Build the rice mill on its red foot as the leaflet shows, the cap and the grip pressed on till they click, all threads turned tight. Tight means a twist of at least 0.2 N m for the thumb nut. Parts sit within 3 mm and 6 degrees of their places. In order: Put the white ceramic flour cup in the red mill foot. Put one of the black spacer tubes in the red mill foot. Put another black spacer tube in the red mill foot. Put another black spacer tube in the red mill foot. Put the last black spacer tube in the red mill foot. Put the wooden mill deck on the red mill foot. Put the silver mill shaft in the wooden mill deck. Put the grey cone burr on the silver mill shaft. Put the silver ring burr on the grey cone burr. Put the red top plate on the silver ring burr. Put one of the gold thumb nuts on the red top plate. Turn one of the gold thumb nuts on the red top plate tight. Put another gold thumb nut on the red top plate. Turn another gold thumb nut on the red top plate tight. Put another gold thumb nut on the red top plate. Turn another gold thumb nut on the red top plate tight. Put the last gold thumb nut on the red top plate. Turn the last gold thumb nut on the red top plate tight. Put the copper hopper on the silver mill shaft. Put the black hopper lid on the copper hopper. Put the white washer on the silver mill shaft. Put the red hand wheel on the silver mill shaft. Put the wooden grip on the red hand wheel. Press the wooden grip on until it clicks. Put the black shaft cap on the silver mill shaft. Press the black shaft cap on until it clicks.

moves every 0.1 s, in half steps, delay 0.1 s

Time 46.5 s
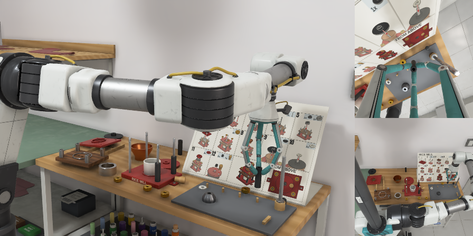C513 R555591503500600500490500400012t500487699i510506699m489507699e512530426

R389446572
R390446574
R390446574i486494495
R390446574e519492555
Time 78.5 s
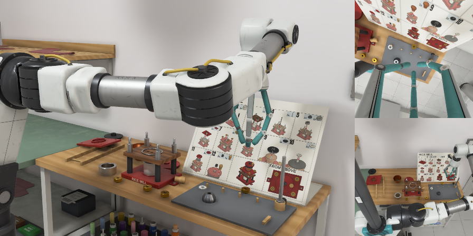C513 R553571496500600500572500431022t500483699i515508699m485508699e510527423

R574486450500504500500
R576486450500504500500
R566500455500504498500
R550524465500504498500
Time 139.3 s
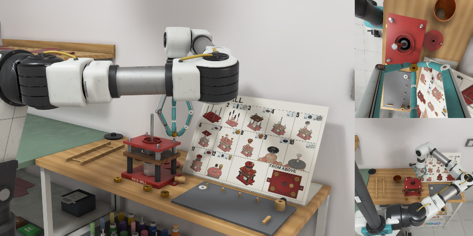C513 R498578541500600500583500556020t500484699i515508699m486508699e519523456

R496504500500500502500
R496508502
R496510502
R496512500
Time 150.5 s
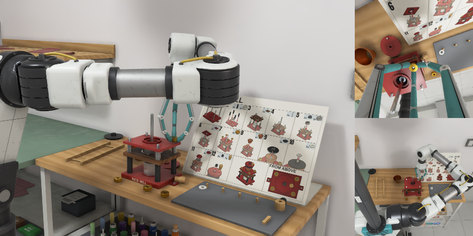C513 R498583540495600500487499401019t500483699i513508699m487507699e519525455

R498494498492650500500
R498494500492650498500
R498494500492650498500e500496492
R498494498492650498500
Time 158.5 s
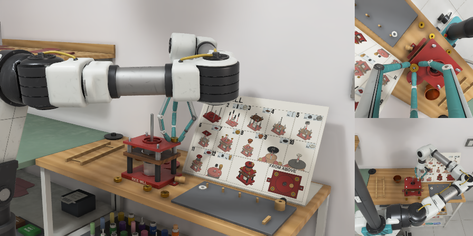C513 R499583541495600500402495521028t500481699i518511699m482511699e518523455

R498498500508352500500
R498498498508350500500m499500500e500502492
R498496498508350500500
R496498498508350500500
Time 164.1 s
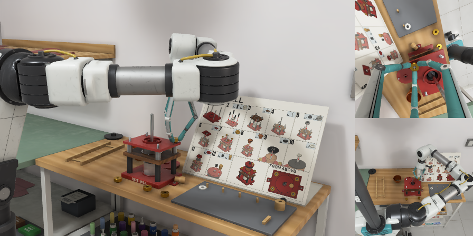C513 R499583541495600500401495509019t500485698i517506698m489511699e518523455

R496496498498562500500i477496492m514483492
R496496500498546500500i477499493m513480492
R496498500500496500500i476501493m512479492
Ri476502493m511478492
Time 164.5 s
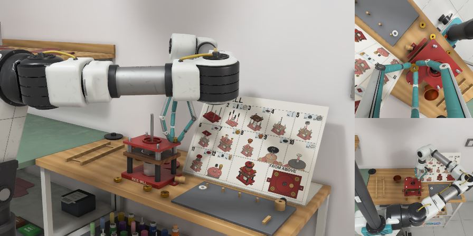C513 R499583541495600500410495543019t500485698i516503698m490512699e518523455

hold
Ri476502492m512478491
hold
Rt501511497i480500494m512482493
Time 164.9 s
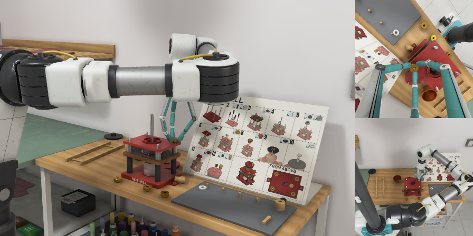C513 R499583541495600500406495533018t500485698i515505698m487511699e518523455

Rt500504499i492501498m505492498
Rt500499500i501500500m500500501
Ri501501500m499500500
Rt500499500i501502500m498501500
Rt500498500i501502500
Rt500498500i501502500m498501500
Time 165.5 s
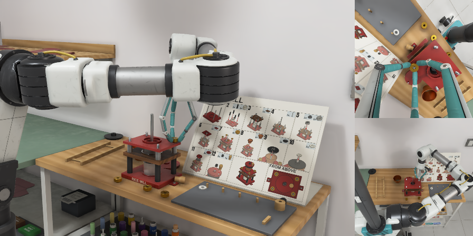C513 R499583541495600500406495534026t500482698i519506699m485513699e519523455

hold
hold
R498496498502472500500t500499500i500502500m498500500
R498496500504440498500t500499501i499503501m499496500
R498496500504436498500t500502501i496501501m502495500
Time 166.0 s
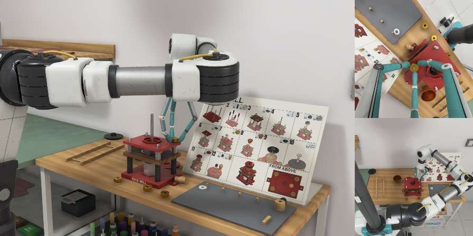C513 R499583541495600500403495522028t500480699i519509699m483512699e519524455

R496498500502456498500
R496496500502480500500t500501500i498500500m501499500
Rt500508497i489494496m510494496
Rt500512496i484491494m515492494
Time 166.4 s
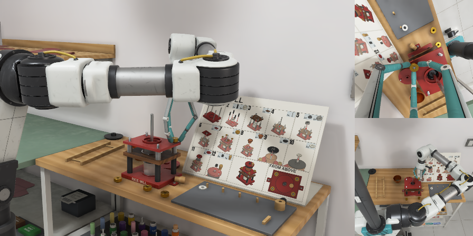C513 R499583541495600500400495503022t500483699i516509699m486508699e519524455

Rt500512496i484490494m516492494
Rt500514495i481489492m519490492
Rt500517494i477487490m522488491
Ri476487490m522487490
R496496500t500517494i476486489m523487490
Rt500518494i475486489
Ri474486488m524487489
Rt500519493i473485488m525486489
hold
Rt500520493i472485487m526485488
Rt500520492i471484486
R496496500500506500500t500522491i469483485m528484486
R496496500498518500500t500524491i467482484m531483485
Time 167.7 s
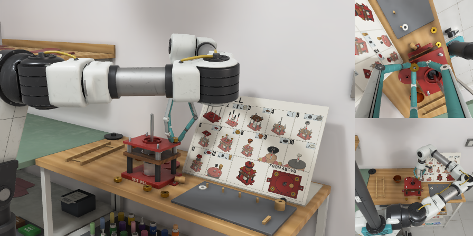C513 R499583541495600500400495503018t500485698i515508699m487507698e519524455

R496496500498530500500
R496496500498536500500t500523491i466483484m530482485
R496496502498540498500
R496496502498542498500
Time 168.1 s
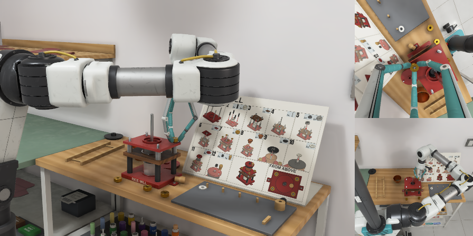C513 R499583541495600500402495521018t500485698i516506699m489509698e519524455

R496496502498542498500t500517494i471490488m522483489e500496496
R496496502498542500500i469492488m520481489
R496496502498542500500t500520492i464492485m523478487
R498496504498542500500t500523491i461491483m525476485
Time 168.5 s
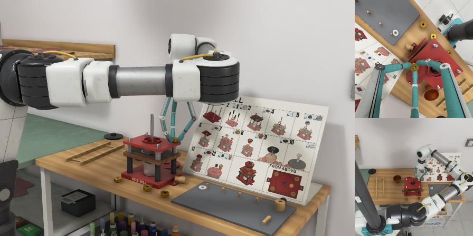C513 R499583541495600500410496543018t500485698i518503699m490510698e519523455

R498496504498542500500i460493483m524475485
R496496504498542500500i459495483m523473485
R496496504500540500500i458497483m521471485
R496496504500532500500
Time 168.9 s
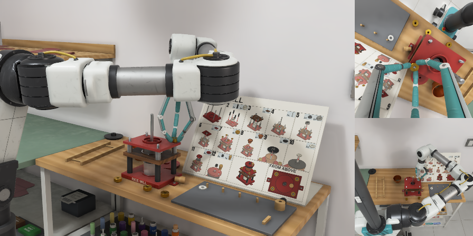C513 R499583541495600499422496562018t500485697i518502699m491511698e519523456

R498496504500524500500t501522492i457499483m521470485
R498496506500518500500
R498496506500516500500t501522492i456501483m520468485
R496498500500498500500
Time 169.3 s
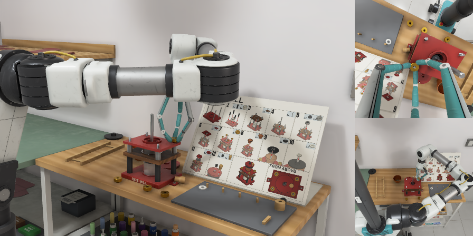C513 R499583541495600500429497571018t500485698i518502699m491511698e519523456

Rt501522491i455502482m520467484
Rt501522492i454503482m520466484
hold
Rt501522492m520466484
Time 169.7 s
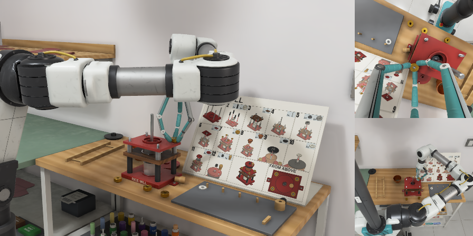C513 R499583541495600499427497568018t500485698i517504699m489509698e519524456

R498498500500500500500t501522492
Rt501522492i456501482m521466484
Rt501522492
Rt501522492
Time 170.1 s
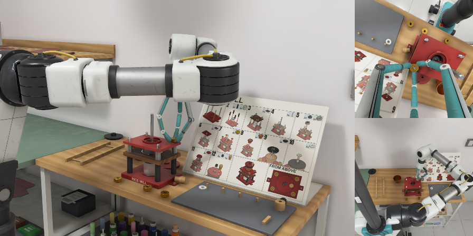C513 R499583541495600499426497568018t500485698i516506699m487508698e519524455

Rt501519493i463500485m520471486
R498498502t500508498i486497496m509489496
Rt500499500i501500500m500501500
Rt500499500i501501500m499501500
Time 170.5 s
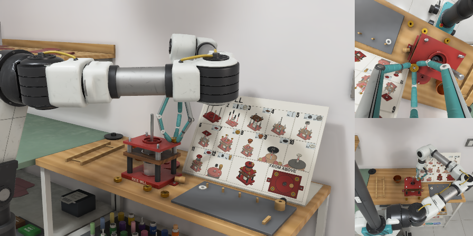C513 R499583541495600499427496568020t500484698i518504699m487509699e519524455

Rt500499500i500502500m498500500
Rt500499500i500503500m498500500
Rt500498500m498501500
hold
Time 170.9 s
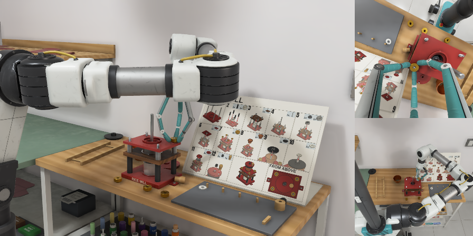C513 R499583541495600499427496568025t500482698i519507699m485510699e519524455

R498496498
R498480498t500501500
R498458496i500500499m499500500
R493452474502480498500t500497500i502503500m496502500
R485460443502456498500t500495501m495502501
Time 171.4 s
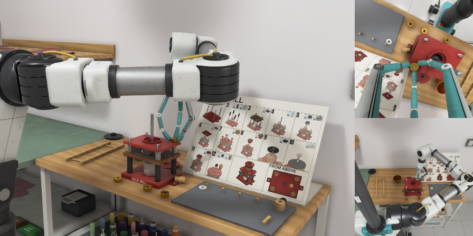C513 R499580541495600499427496568026t500482698i519508699m484511699e518523455

R479482409504430496500t500495501i502503501
R476500385504414496500t500497501i501502500
R474516377504404496500m499500500
R474526373502402496500i500501500
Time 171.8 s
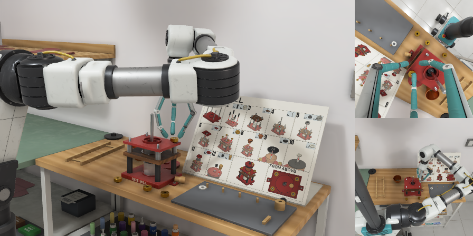C513 R497577527497600500407497536036t500476699i521512699m479513700e516524439

R474542381502406496500
R475560393500416496500
R480584423500438496500
R486604457
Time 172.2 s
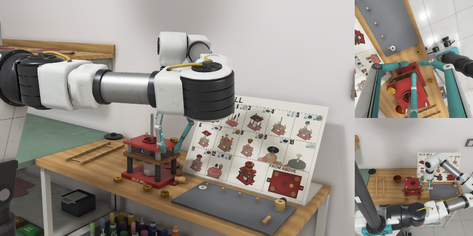C513 R494583510499600501400499491036t500476699i522512699m479513699e511526424

R493600482
R496582494
R498550498
hold
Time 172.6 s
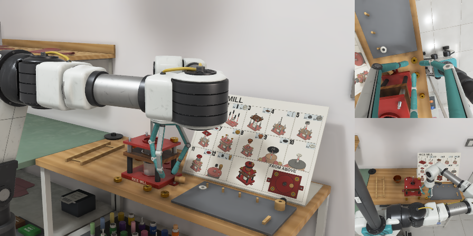C513 R492600504500600500403500476036t500476699i521512699m479513699e508528417

hold
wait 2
R496498500
hold
R496508500
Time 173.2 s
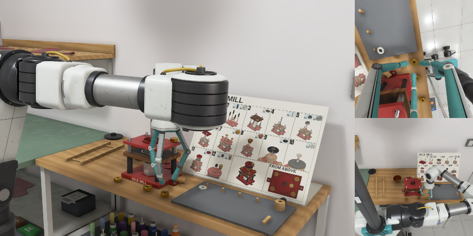C513 R492602504500600500403500476036t500476699i521512699m479513699e508528417

R496528498
R496550498
R498562498
R498556498
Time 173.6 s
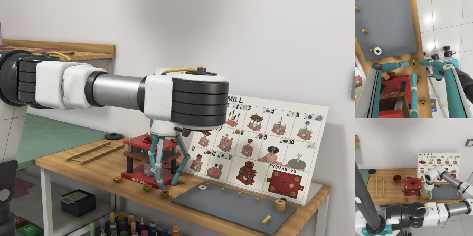C513 R492609504500600500403500476036t500476699i521512699m479513699e508529417

R498536498
hold
hold
Rt500504500i496498500m504498500
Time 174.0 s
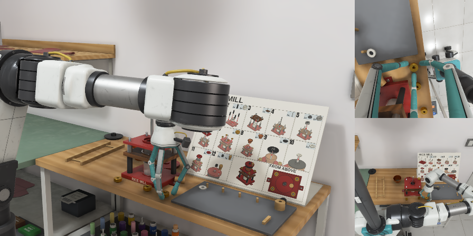C513 R492614504500600500403500476036t500476699i521512699m479513699e508529418

Rm504497500
Rt500505500i496498500m504497500
Rt500504500i496498500m504497500
Rt500501500i500499500m501500500
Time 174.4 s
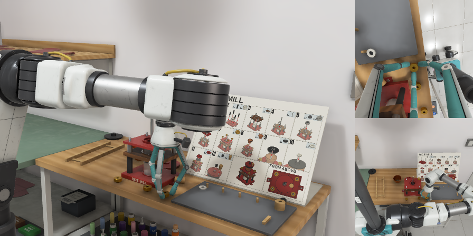C513 R492614504500600500403500476025t500481699i516510699m484509699e508529417

Rt500505499i494496498m507496498
Rt500510496i487493495m513492495
Rt500510497i487493496
Rt500510497i486492495m514492495
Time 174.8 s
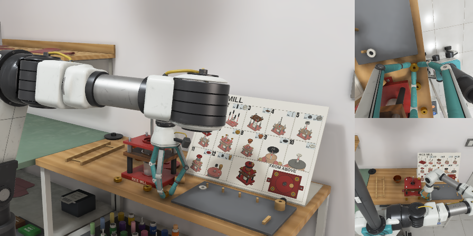C513 R492614504500600500403500476020t500484698i515509699m486508699e508529417

Rt500510497m515492494
Ri485490494m516493494
hold
Rt500511497i484490494
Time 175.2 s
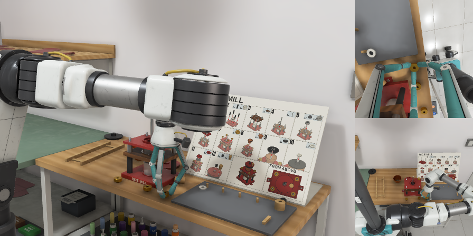C513 R492614504500600500403500476019t500484698i515508699m486508699e508529417

Rm516492494
Ri483490494
Rt500512496i482490493m517492494
hold
R498500502i481489493m518491493
Rt500512496
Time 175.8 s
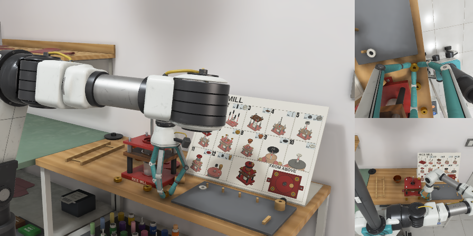C513 R492614504500600500403500476019t500485698i515508699m486508699e508529418

Rt500513496i481488492m519491493
Ri480488492
hold
Rt500514495i479488491m520490492
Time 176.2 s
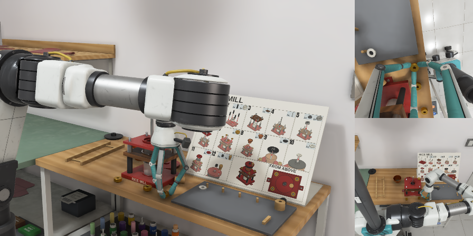C513 R492614504500600500403500476019t500485698i515508699m487508699e508530418

R496496500
R496478500500496500500
R496454502500490500500
R494436506500464500500
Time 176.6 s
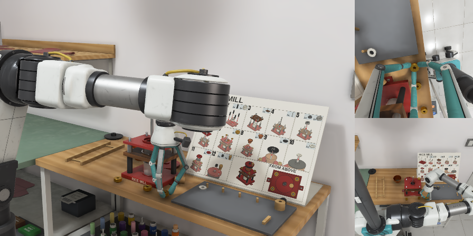C513 R492613505500600500403500475019t500485698i515508699m487508699e508529418

R493428510500434500500
R493426514500408500500
R493426516500394500500
R491426516500390500500
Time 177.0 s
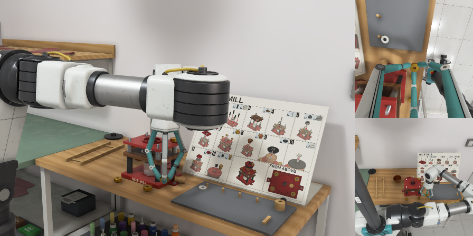C513 R492600507500600500422500437019t500485698i515508699m487508699e509528419

R491426518500388500500
R491426518500388500500t500513496i478487491m521491492
R491428518500388498500
R491430518500388500500
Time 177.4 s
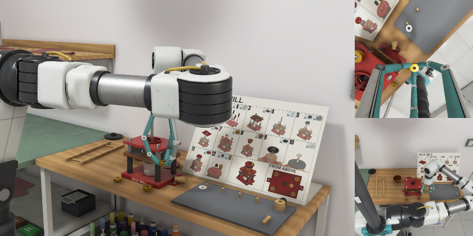C513 R491589509499600500474500404019t500485698i515508699m487508699e511528424

R491436518500388500500
R491450518500388500500
R491466516500388500500
R491478516500388500500
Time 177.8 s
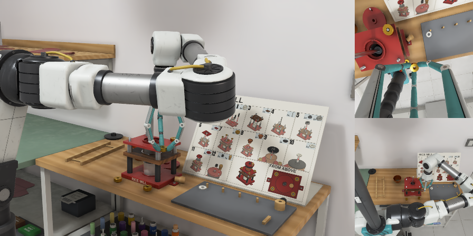C513 R490580513499600500535500406019t500485698i515508699m487508699e513527430

R491484516500388500500
R491488518500390500500
R491488518500390500500
R491488518500388500500
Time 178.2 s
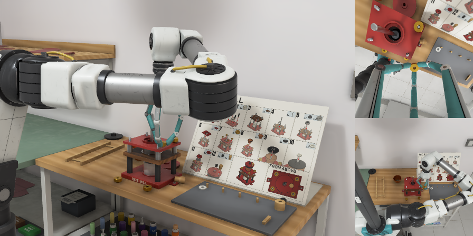C513 R489578515499600500583500444019t500485698i515508699m487508699e515527434

R491488516500388500500
R491488518500388500500
R491486518502388500500
R491488518500388500500
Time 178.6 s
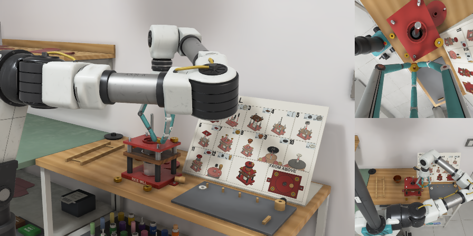C513 R488577518500600499600500503019t500485698i515508699m487508699e516528439

R491488516500388500500
R491488516500388500500e502470508
R491488518500388500500e500462502
R491488518502388500500e500466502
